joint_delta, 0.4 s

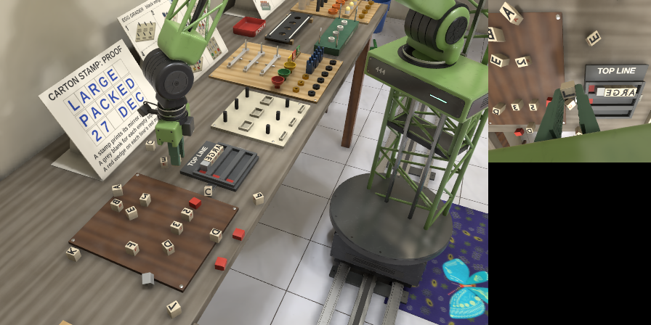R joints 7 48 100 0 31 41, 881 -106 903, 1 0 -100, -75 -66 0, 21. Torso joints 708. Base. Camera 1262 670 1611, -46 -61 -64, -80 60 0

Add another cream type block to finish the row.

R525469601498434121490 B500500500
